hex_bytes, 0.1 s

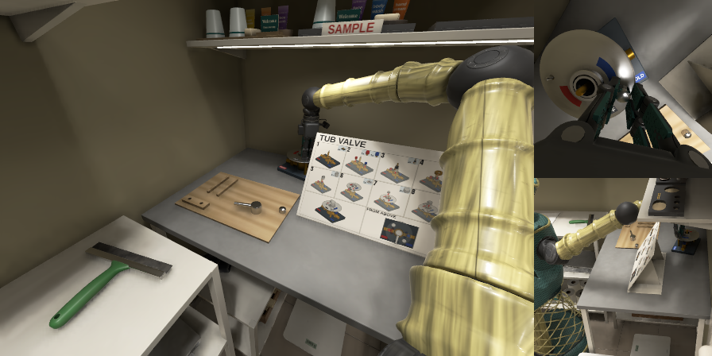R 178 374 824, 1 100 0, -2 0 -100, 22. Base. Head -30 31. Camera 495, 0 52 86, 100 0 0

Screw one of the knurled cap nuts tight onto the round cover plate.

8008008008007FC7F4B6D800800800800800
